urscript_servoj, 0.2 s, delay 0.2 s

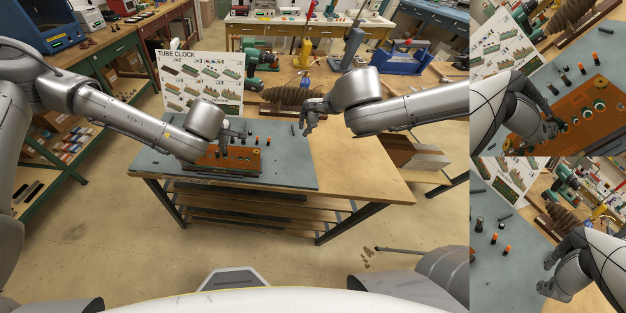R joints 110 83 -126 137 43 -50 96, 567 -281 167, 0 0 -100, 100 -1 0, 10, tips 15 32 134, 17 70 135, 7 47 80, -11 43 71. L joints 93 44 -99 132 42 -75 109, 545 1 121, 1 0 -100, -98 19 -1, 6, tips 16 -35 134, 17 -64 135, 7 -49 67, -11 -47 59. Torso joints 722. Base. Head -4 50. Camera 133 -7 557, 64 -4 -77, -7 -100 0
servoj([1.9131, 1.4503, -2.1978, 2.3932, 0.7488, -0.8765, 1.6791]) # right
rq_move(229) # right
set_thumb([0.015, 0.032, 0.134]) # right
set_index([0.017, 0.070, 0.135]) # right
set_middle([0.007, 0.047, 0.080]) # right
set_ring([-0.011, 0.043, 0.071]) # right
servoj([1.6167, 0.7654, -1.7263, 2.3035, 0.7390, -1.3027, 1.9087]) # left
rq_move(240) # left
set_thumb([0.016, -0.035, 0.134]) # left
set_index([0.017, -0.064, 0.135]) # left
set_middle([0.007, -0.049, 0.067]) # left
set_ring([-0.011, -0.047, 0.059]) # left
set_torso([0.722])
set_base([0.000, 0.000, 0.0000])
set_head([-0.0708, 0.8685])

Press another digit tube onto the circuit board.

set_thumb([0.015, 0.031, 0.134]) # right
set_index([0.016, 0.070, 0.135]) # right
set_middle([0.006, 0.047, 0.080]) # right
servoj([1.6027, 0.7559, -1.7332, 2.3038, 0.7187, -1.3284, 1.9384]) # left
rq_move(255) # left
set_thumb([0.017, -0.049, 0.129]) # left
set_index([0.019, -0.050, 0.130]) # left
set_middle([0.007, -0.048, 0.067]) # left
set_ring([-0.011, -0.047, 0.060]) # left
